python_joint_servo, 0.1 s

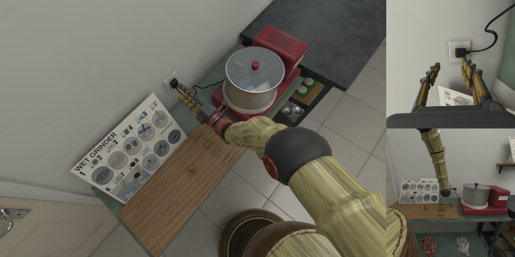R joints 18 26 76 54 156 67 100, 800 -140 210, 100 7 -1, -1 0 -100, 60. Torso joints 269. Base. Camera 345 84 951, 36 -18 -91, -63 -77 -10
arm.servo_j([0.317, 0.446, 1.328, 0.944, 2.714, 1.173, 1.742])
arm.gripper.move(0.060)
torso.move(0.269)
base.move(0.000, 0.000, 0.000)

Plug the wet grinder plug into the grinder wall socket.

arm.servo_j([0.323, 0.357, 1.360, 1.017, 2.694, 1.199, 1.745])
